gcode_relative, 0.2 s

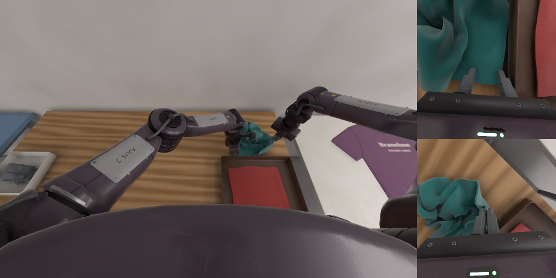R 518 -355 107, 10 -1 -100, -71 -70 -7, 3. L 489 -154 17, -3 -22 -98, -99 13 0, 42. Base. Head 0 57. Camera 125 -3 716, 54 0 -84, 0 -100 0

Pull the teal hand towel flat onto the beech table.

T1 G91 G1 X0.0 Y0.0 Z0.0 A0.0 B0.0 C0.0 S0.4
T2 G91 G1 X-0.1 Y0.2 Z-0.3 A0.0 B0.0 C0.0 S32.2
